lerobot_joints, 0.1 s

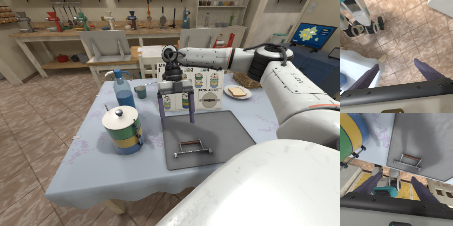R joints 97 54 -100 84 -58 105 54, 392 -288 943, -48 23 -84, -36 -93 -4, 109. L joints 103 75 -84 106 98 -106 32, 400 401 1008, 0 0 -100, 0 100 0, 128. Torso joints 330. Base. Head -37 42. Camera 137 -50 1306, 59 -45 -67, -60 -80 0
{"right_j1.pos": 97.5, "right_j2.pos": 53.8, "right_j3.pos": -99.9, "right_j4.pos": 84.3, "right_j5.pos": -58.2, "right_j6.pos": 104.8, "right_j7.pos": 53.5, "right_grip.pos": 85, "left_j1.pos": 102.8, "left_j2.pos": 75.1, "left_j3.pos": -84.3, "left_j4.pos": 105.5, "left_j5.pos": 98.4, "left_j6.pos": -106.4, "left_j7.pos": 32.0, "left_grip.pos": 100, "t1.pos": 330.4, "forward.pos": 0.0, "left.pos": 0.0, "turn_left.pos": 0.0, "pan.pos": -37.1, "tilt.pos": 42.0}

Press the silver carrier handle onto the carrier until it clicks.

{"right_j1.pos": 91.8, "right_j2.pos": 56.5, "right_j3.pos": -101.7, "right_j4.pos": 81.5, "right_j5.pos": -57.6, "right_j6.pos": 104.0, "right_j7.pos": 50.3, "right_grip.pos": 90, "left_j1.pos": 102.8, "left_j2.pos": 75.0, "left_j3.pos": -84.3, "left_j4.pos": 105.6, "left_j5.pos": 98.3, "left_j6.pos": -106.5, "left_j7.pos": 32.0, "left_grip.pos": 100, "t1.pos": 330.4, "forward.pos": -0.2, "left.pos": 0.0, "turn_left.pos": 0.0, "pan.pos": -37.0, "tilt.pos": 42.0}
